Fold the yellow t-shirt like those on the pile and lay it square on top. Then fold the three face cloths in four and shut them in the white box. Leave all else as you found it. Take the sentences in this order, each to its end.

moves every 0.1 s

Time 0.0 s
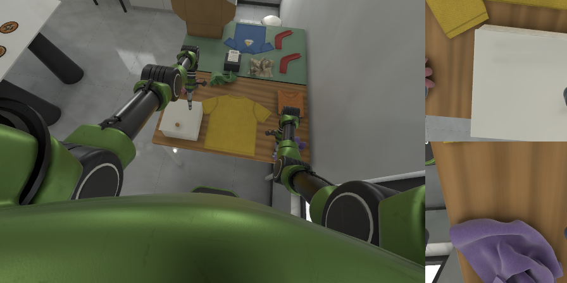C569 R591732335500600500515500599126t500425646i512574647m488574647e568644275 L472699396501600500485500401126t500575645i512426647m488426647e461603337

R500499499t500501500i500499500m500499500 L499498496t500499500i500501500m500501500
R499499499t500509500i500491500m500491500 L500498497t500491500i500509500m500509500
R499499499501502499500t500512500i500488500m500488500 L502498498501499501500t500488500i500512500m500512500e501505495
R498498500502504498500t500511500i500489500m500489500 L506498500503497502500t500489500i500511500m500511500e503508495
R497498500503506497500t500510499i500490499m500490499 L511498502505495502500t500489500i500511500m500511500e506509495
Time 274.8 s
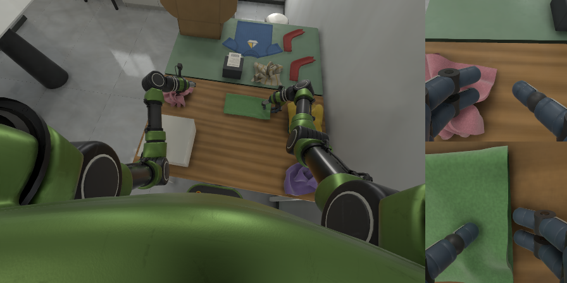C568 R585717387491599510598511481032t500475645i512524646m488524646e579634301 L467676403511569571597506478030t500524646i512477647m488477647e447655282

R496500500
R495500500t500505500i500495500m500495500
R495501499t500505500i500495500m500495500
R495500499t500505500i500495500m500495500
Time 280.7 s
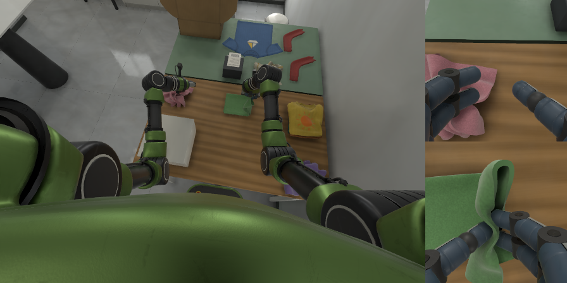C568 R555693393525594525596479482000t500488645i512503647m488504647e558645289 L467676403511569571597506478030t500524646i512477647m488477647e448655282

R485501502501501495500
R479503502501501493500
R476506503501501491500
R474508503502501491500
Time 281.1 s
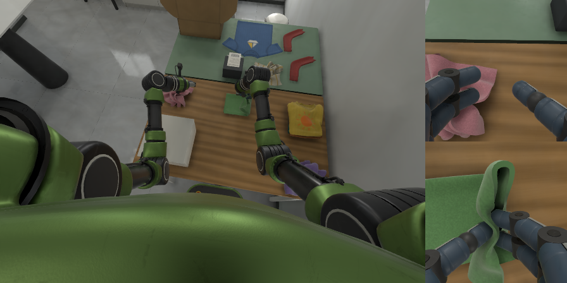C568 R548694394533591525594471480000t500488644i512503647m488504647e554645290 L467676403511569571597506478030t500524646i512477647m488477647e448655282

R474510503502501491500
R475513503501501491500
R477516503501501491500t500530482
R478518503501500491500
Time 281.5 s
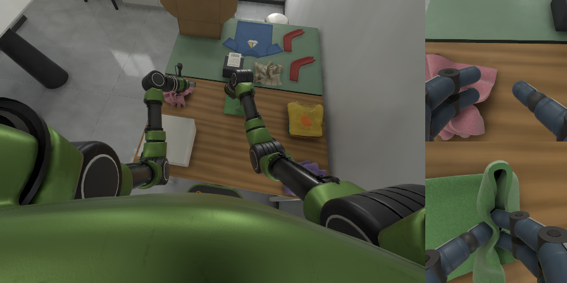C568 R539699395544586526590461479000t500489644i512503647m488504647e548643292 L467676403511569571597506478030t500524646i512477647m488477647e448655282

R480519502501500492500
R481520502501501492500
R483522501501501493500
R486520501501501494500
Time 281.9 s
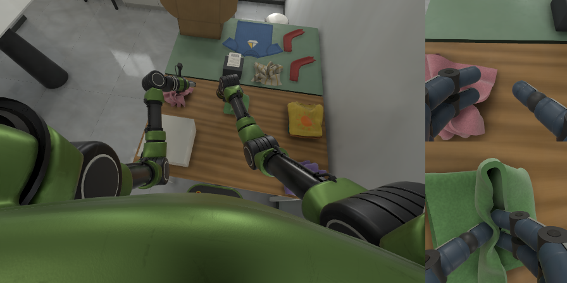C568 R533707397552581526585453477000t500489644i512503647m488504647e543640295 L467676403511569571597506478030t500524646i512477647m488477647e448655282

R490517500501500495500
R493511500
R496507499501500498500
R498503499
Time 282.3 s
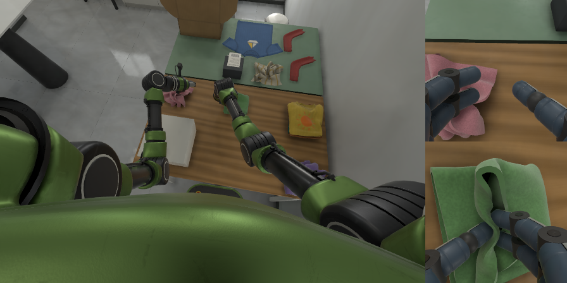C568 R530711397556579526583449477000t500489644i512503647m488504647e540638298 L467676403511569571597506478030t500524646i512477647m488477647e448655282

hold
hold
hold
R499500499499499504500t500526485i500479487m500479488
R496500499499499508500t500510494i500496495m500496495
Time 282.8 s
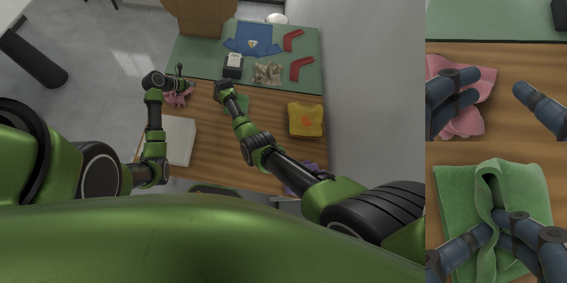C568 R530711397554580526584451477000t500489644i512504647m488504647e540638298 L467676403512569571597506478030t500524646i512477647m488477647e448655282

R494500499499499511500t500491500i500515499m500515499
R493500500499499512500t500484501i500522500m500521500
R493499501499499513500t500481502i500523500m500523500
R493499501498498513500t500488502i500515501m500514501
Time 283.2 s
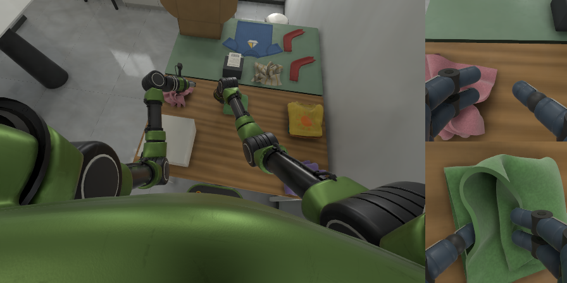C568 R527712397541587526591463479034t500474645i512525646m488525646e542638297 L467676403512569571597506478030t500524646i512477647m488477647e448655282

R492499500498498513500t500496501i500505500m500505500
R492498500499498512500
R492498501499499512500t500503499i500498500m500498500
R491498501499499512500t500507498i500495499m500495499
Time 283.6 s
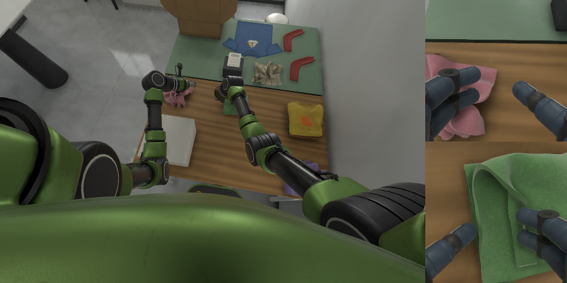C568 R523712398527593525595477481036t500473645i512526647m488527646e544639298 L467676403512569571597506478030t500524646i512477647m488477647e448655282

R491498501499499512500t500500499i500499500m500499500
R491498501499499512500t500498500i500501500
R491498500499498512500t500496501m500502501
R490498500499498512500
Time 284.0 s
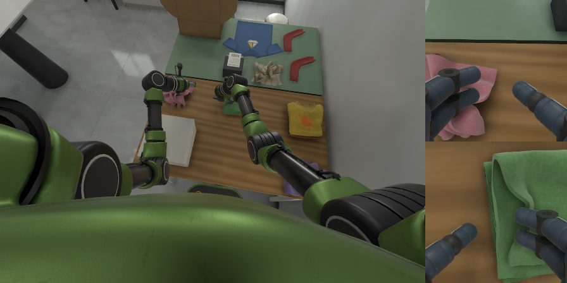C568 R519711398513596524598491483036t500473645i512526646m488526646e546638299 L467676403512569571597506478030t500524646i512477647m488477647e448655282

R490498500499499508500
R489498501
R489499501
R490499501
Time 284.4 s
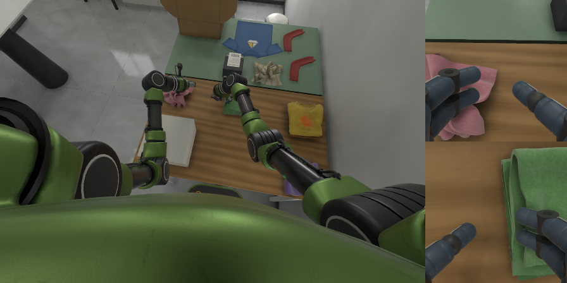C568 R515711399508597523599496484037t500472645i512526646m488526647e546637300 L467676403511569571597506478030t500524646i512477647m488477647e448655282

R493498500
R494494500
R493490499
R491484498
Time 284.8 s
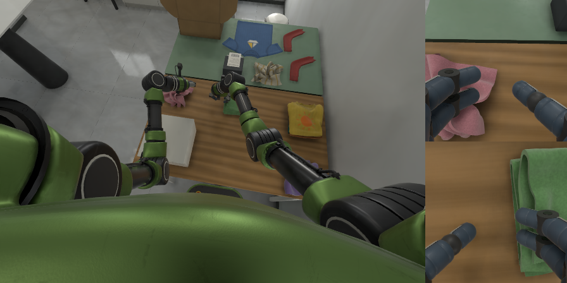C568 R513709399508597523599496484037t500472645i512526646m488526647e545636301 L467676403511569571597506478030t500524646i512477647m488477647e448655282

R488478497
R486474496501500501500
R485471494
R485471492502500501500
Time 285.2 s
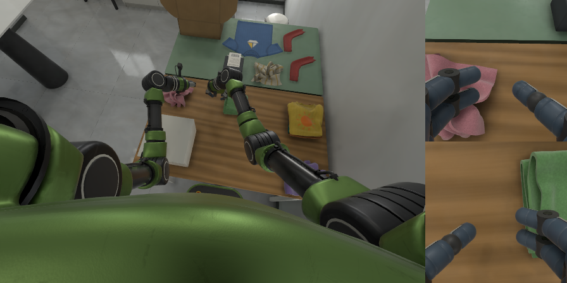C568 R508700398507597524599496484037t500472645i512526646m488526647e543638299 L467676403512569571597506478030t500524646i512477647m488477647e448655282

R487474492502500501500
R490478492502500500500
R493485494502500500500
R495490495
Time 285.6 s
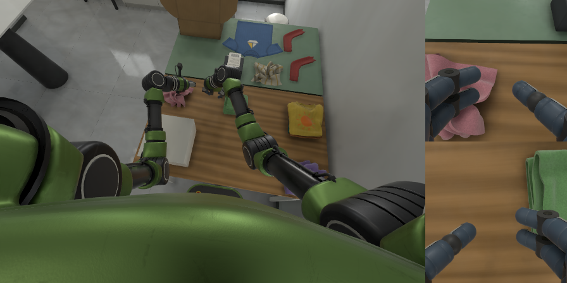C568 R504693396507596527599497484037t500472645i512526646m488526647e542640295 L467676403512569571597506478030t500524646i512477647m488477647e448655282

hold
hold
hold
hold
B506506500
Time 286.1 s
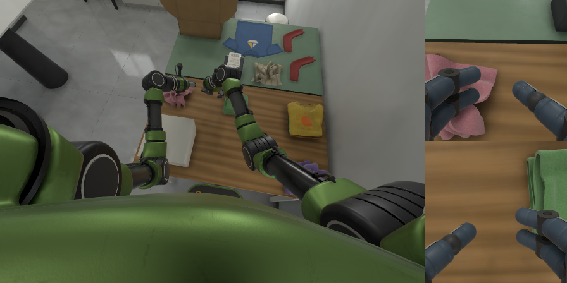C568 R504693396507596527599497484037t500472645i512526646m488526647e542640295 L467676403511569571597506478030t500524646i512477647m488477647e448655282

B516515500
R499500501 B527525500
B536533500
B542539500
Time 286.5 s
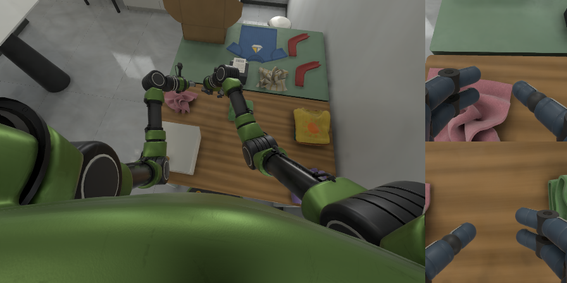C569 R499689395507596527599498484037t500472645i512526646m488526647e539636292 L462672402511569572598506479030t500524646i512477647m488477647e445651279

B544540500
B541538500
B536533500
B528526500
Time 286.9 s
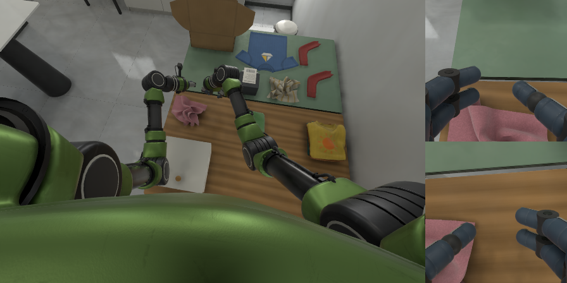C569 R505689393508596526598497482037t500472645i512526646m488526647e543636289 L468672401513569571597506477030t500524646i512477647m488477647e449650278

B517516500
hold
hold
hold
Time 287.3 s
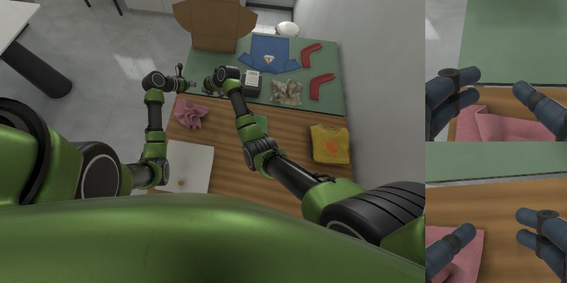C569 R501690389507596527599497483037t500472645i512526646m488526647e539638287 L465673396512569571597506478030t500524646i512477647m488477647e445652275

hold
hold
hold
hold
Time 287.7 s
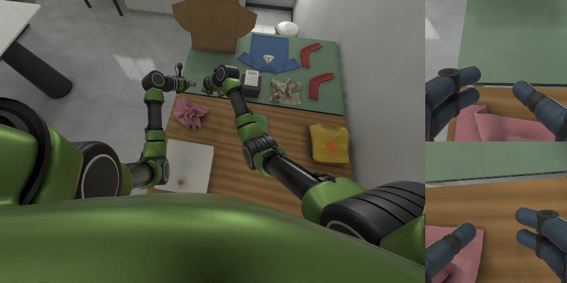C569 R504688391507596527599497484037t500472645i512526646m488526647e543635290 L468671398511569571597506478030t500524646i512477647m488477647e449649277

hold
hold
hold
hold
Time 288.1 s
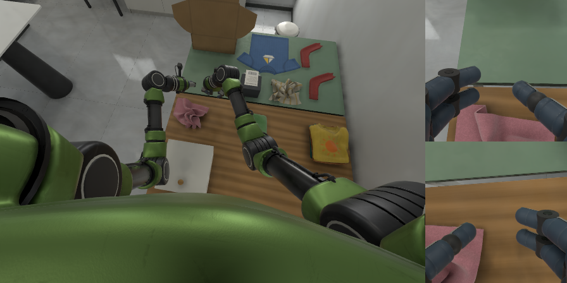C569 R504688391507596527599497484037t500472645i512526646m488526647e543635290 L468671398511569571597506478030t500524646i512477647m488477647e449650277

hold
R500500499t500504500i500496500m500495500 L499500499499500500500t500499500
R499501498 L497502499498500500500t500492498i500506499m500506499
R498502497499501501500t500505500i500496500m500495500 L494504499496500500500t500496500i500503500m500503500
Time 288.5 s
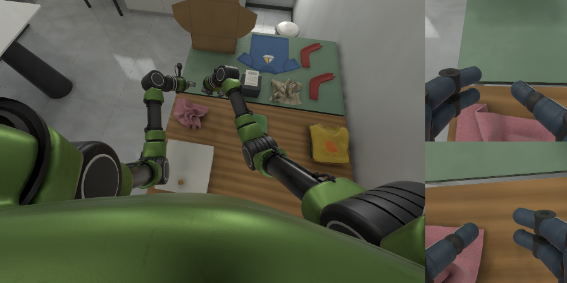C569 R504688391507596527599497484031t500475645i512524646m488523647e543635290 L468671398512570570597506478024t500521645i512479646m488479646e449649277

R498504496498502502500t500502500i500499500m500499500 L491507500493499500500t500492497i500507498m500507498
R496507496497503502500t500507498i500494499m500494498 L487511500490499500500t500484494i500513496m500513496
R495509495497503502500t500502500i500497500m500498500 L485514500487499500500t500502501i500500501m500500501
R494509494497504503500t500507498i500494499m500494498 L484516501486499499500i500496502
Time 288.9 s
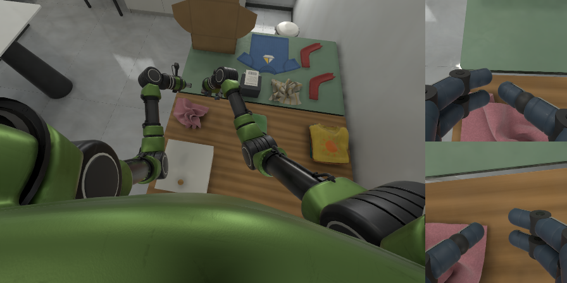C569 R503691390506597523598499481022t500480644i512520646m488519646e543635290 L463676398511578561598503479010t500513643i512486645m488486645e447648282

R494509494497504503500t500499501i500500501m500501501 L484517501486499499500t500510504
R494510494497504503500 L484518501486498500500
R494510494497503503500 L485518500486499500500
R494509494497503503500i500501500 L486518501486499500500m500499500
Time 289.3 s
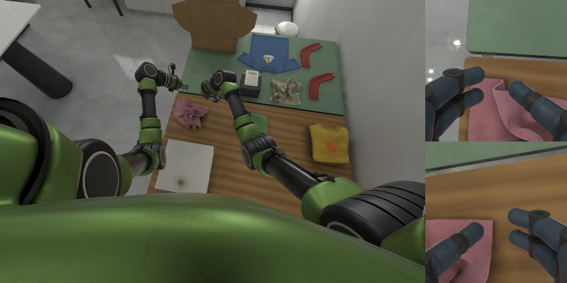C569 R500695388503598519597502476023t500479645i512520647m488519647e542635290 L457683399511588547598498480022t500520646i512481647m488481647e446646289

R494510494496504503500 L487519502486499500500
R494509494496504503500 L489520502486499500500
R494510494497504503500 L489521502485499500500
R494510494497504503500 L490521502486499501500
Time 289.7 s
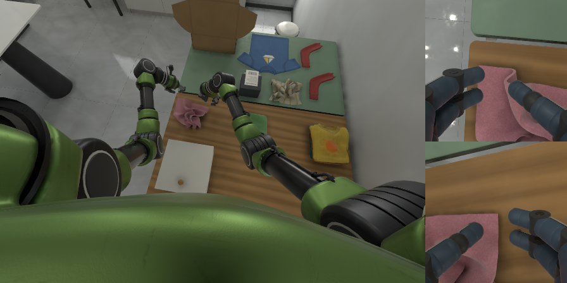C569 R498698386500599515596504471024t500479645i512520647m488520647e542634291 L453691399511594531598494482022t500520646i512481647m488480647e443641298

R495510494497504503500 L490522502486499502500
R495509494497504503500 L491523502486499502500
R495509494497503503500 L492522502486499502500
R495509494497503503500 L494520502488500502500
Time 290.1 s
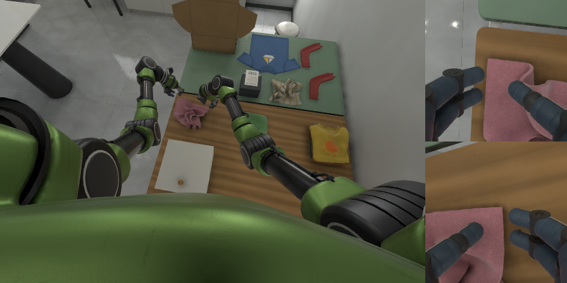C569 R496702384497599511594506467024t500479645i512520647m488520647e541634291 L449699400509599514598493484022t500520646i512481647m488480647e441635308

R496507496498502502500 L495516501490500502500
R498505496498502501500 L497511500493500501500
R499502497499501501500 L498507499
L500503499498500500500
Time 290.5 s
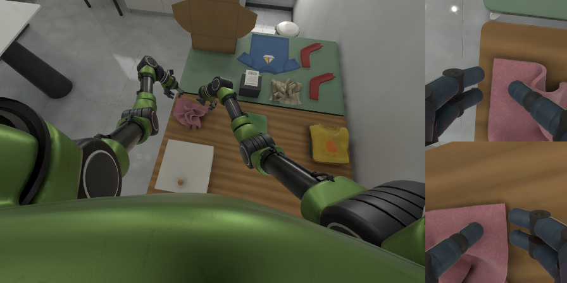C569 R494704383496600509593507465024t500479645i512520647m488520647e541634291 L448704400508600506599493484022t500520646i512481647m488480647e440629316

hold
L501498499
hold
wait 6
R500500499 L502499498
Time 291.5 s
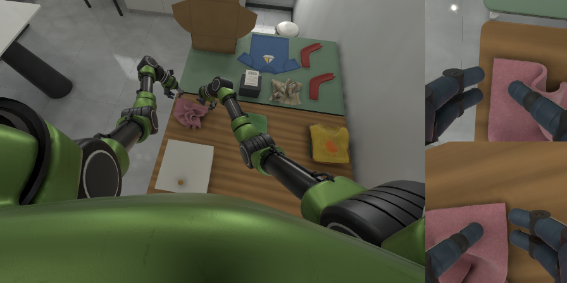C569 R494704383496600509593507465024t500479645i512520647m488520647e541634291 L448704400508600505598493484022t500520646i512481647m488480647e440628317

R500501499 L502500498
R500503498 L503503498
R500506498 L503505498
R500509497 L504508498
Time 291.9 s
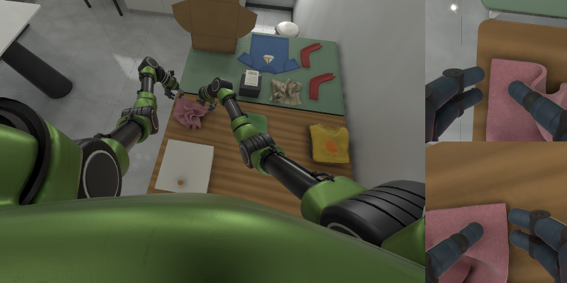C569 R494706383496600509593507465024t500479645i512520647m488520647e541633291 L449706400508600505598493484022t500520646i512481647m488480647e440628317

R500511497 L504510498
R500512497 L504512498
R499512497 L503512497
R499510497 L503511498
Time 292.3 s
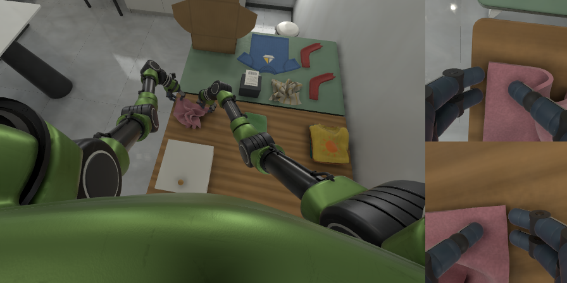C569 R494710382496600509593507465024t500479645i512520647m488520647e540633292 L450710400508600505598493484022t500520646i512481647m488480647e441627318

R499508498 L502508498
R500505498 L502505499
R500503498
R501502498 L502502498
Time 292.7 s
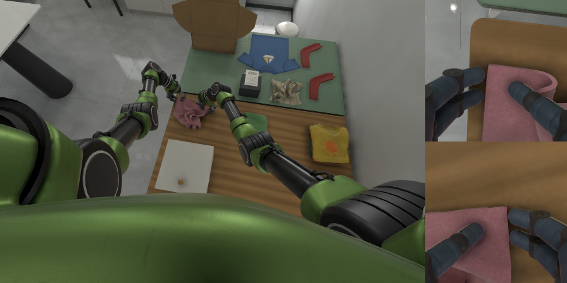C569 R493712382496600509593507465024t500479645i512520647m488520646e540632293 L450712400508600505599493484022t500520646i512481647m488481646e440626320

hold
L501502498
hold
Lt500501500
Rt500503500i500496500m500497500 Lt500496500i500505500m500503501
R499502499t500504500i500495500m500496500 L503502498t500495500m500504501
R498502499t500504500 L504502498t500495500i500506500
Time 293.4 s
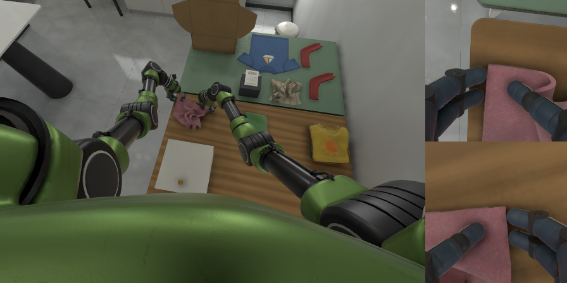C569 R493712383496600509593507465020t500481645i512518647m488518646e539632294 L450712400507600505599493484018t500518646i512483647m488482647e440626320

R497502500t500504500i500495500m500496500 L506502497t500495500i500506500m500505500
R497501500t500504500i500495500m500497501 L506502497t500495500i500506500m500505500
R497501500t500504500i500495500m500497501 L506502497t500495500i500506500m500505500
R497501500t500504501i500495500m500497501 L505502497t500495500i500506499m500505500
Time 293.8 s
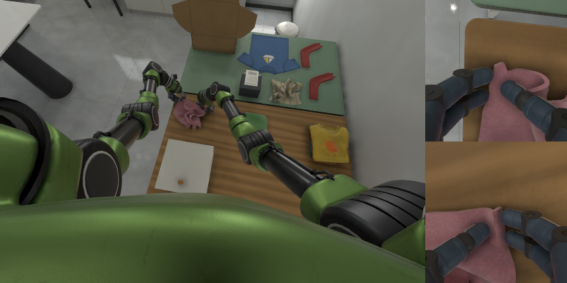C569 R492712383496600509593507465011t500486645i512512647m488515646e539631295 L451712400508600505599493484007t500512645i512489647m488487646e441626320

R497502499t500504500i500495500m500496500 L505502497t500495500i500506499m500505500
R497502499t500504500i500495500m500495500 L505502497t500495500i500506499m500505500
R497502499t500505500i500495500m500495500 Lt500495500i500506500m500505500
Ri500494499m500496500 Lt500495500i500506500m500505500
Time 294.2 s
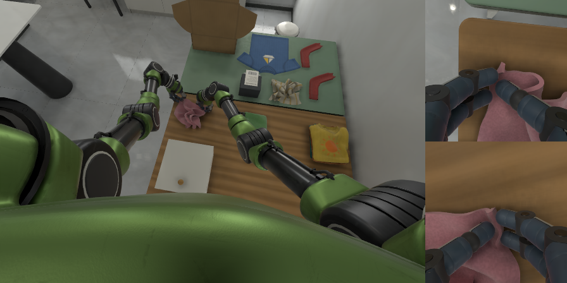C569 R491712384496600509593507465001t500491645i512508647m488510646e538630295 L453712400508600505598493484000t500508646i512493647m488490647e442627319

Rt500504500i500493499m500496500 Lt500494500i500507499m500506500
Ri500495499m500495500 Lt500500499m500506500
Rt500500499i500497499 Lt500500499i500504498m500507499
Rt500500499m500494499 Lm500508499
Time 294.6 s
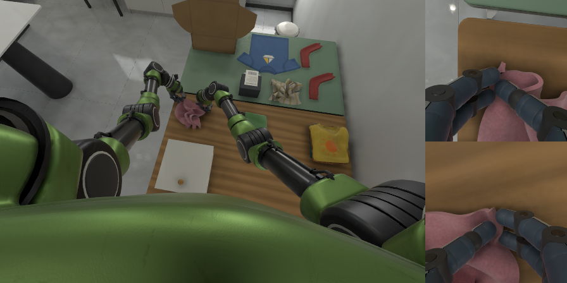C569 R490712384496600509593507465000t500491646i512508648m488508647e538630296 L453712400508600506598493484000t500508646i512495648m488493648e442627320

Rm500493499 Lt500485494i500512494m500510495
Rt500501500 Lt500474486i500520489m500518490
Rt500501500m500494500 Lt500467478i500527484m500524484
Rt500506498i500493497m500495498 Lm500524485
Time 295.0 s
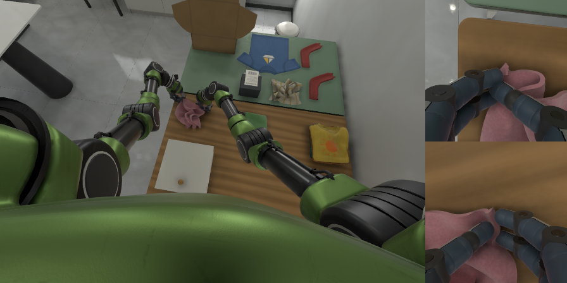C569 R491712384496600509593507465000t500489646i512507648m488506647e538630296 L453712400508600505598493484000t500502644i512498647m488496646e442627319

Rt500518491i500483492m500485493 Lt500473481i500525485m500523486
Rt500529482i500475486m500477486
Rt500531479i500473484m500475484
Rt500531480i500474485m500475485
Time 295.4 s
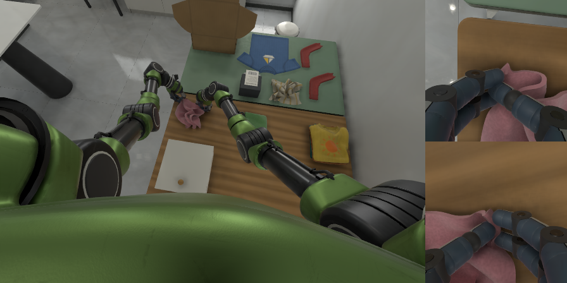C569 R490712384496600509593507465000t500491645i512505647m488504646e538630296 L453712400508600505598493484000t500501643i512499646m488497646e442627319

Rt500530481m500476486
Lt500474482
L501501498t500482488i500516490m500515491
L501500498500500501500t500502497i500497497m500498497
L501499498t500518502i500484500m500485501
L501498498501500502500t500521502i500481500m500482501
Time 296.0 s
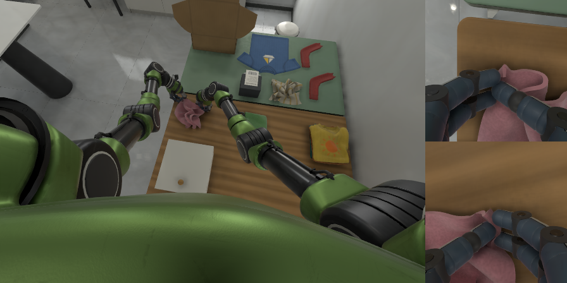C569 R490712384496600509593507465000t500491645i512505647m488504646e538630295 L453712400507600505599494484001t500509643i512492645m488490645e442627319

L501496498501500503500t500523504i500481502m500482502
L501495498501500504500t500517502i500490501m500490501
L502495498t500511501i500497501m500497501
L502496499501500503500t500499500m500501500
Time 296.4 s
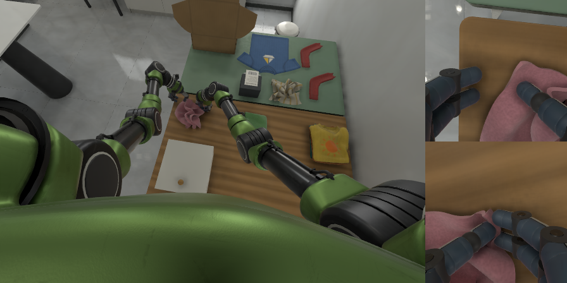C569 R490712383496600509593507465000t500491645i512505647m488504646e538630295 L453711399504600506599498484034t500529646i512478647m488478647e443629316

L504496498t500495500
L506497498t500493500
L507498498
L505498498
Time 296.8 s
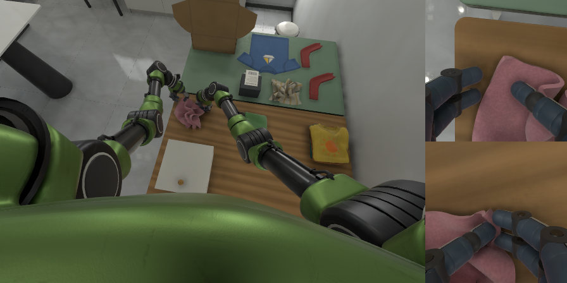C569 R490712383496600509593507465000t500491645i512505647m488504646e538630295 L455710399502600507599499484026t500522646i512479647m488479647e444630315

L503499498
hold
L501499499
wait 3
L501499499500502500500
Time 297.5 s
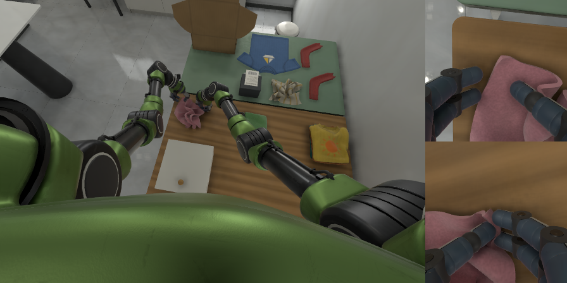C569 R490712383496600509593507465000t500491645i512505647m488504646e538630295 L455710399502600507599499484026t500522646i512479647m488479647e444631315

L501499500500504500500
L502499500500507501500
L502499501500510501500
L503499501500513501500
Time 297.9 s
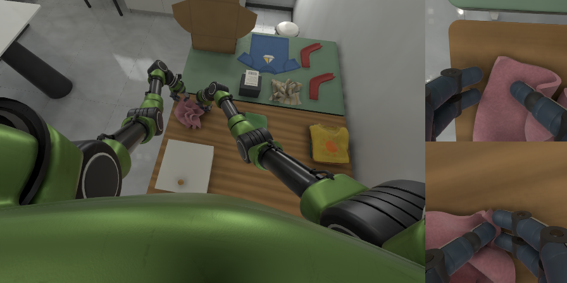C569 R490712383496600509593507465000t500491645i512505647m488504646e538630295 L455711399502600507597499477026t500522646i512479647m488479647e445629317

L503499501500514501500
L505500499500514501500
L504501499500512501500
L504501498500510500500
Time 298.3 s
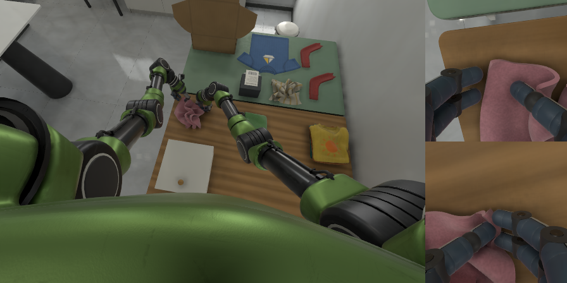C569 R490712383496600509593507465000t500491645i512505647m488504646e538630295 L456711400502600507592501461026t500522646i512479647m488479647e445624322

L503503498500506500500
L502505498
hold
L501503498t500501500
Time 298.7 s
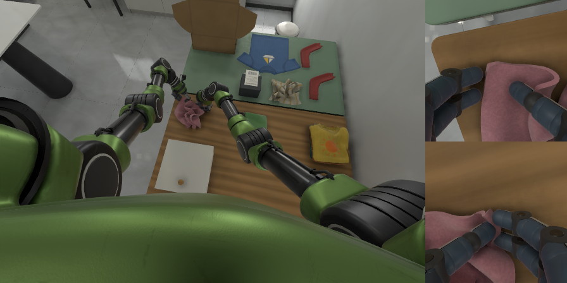C569 R490712383496600509593507465000t500491645i512505647m488504646e538630295 L457712400503600506590500456025t500521645i512479647m488479647e445621325

hold
Lt500502500
hold
Lt500498501i500505500m500504500
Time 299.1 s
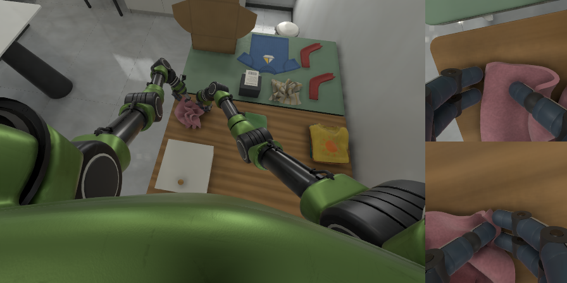C569 R490712384496600509593507465000t500491645i512505647m488504646e538630296 L457712400503600506590500456025t500521644i512479647m488479647e445620326

L501502498i500506500m500505500
L503502497
L503503497t500496501i500506500m500505500
L504503496i500506500m500505500
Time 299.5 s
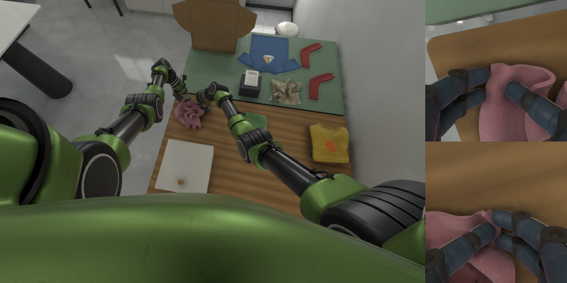C569 R490712384496600509593507465000t500491645i512505647m488504646e538630296 L458712400503600506590500456014t500517645i512486647m488484647e446621325

L504503496t500497501i500506500m500505500
L504503496t500496501i500506500m500505500
L503503496t500496501i500507499m500505500
L503503496t500496501i500507499m500505500
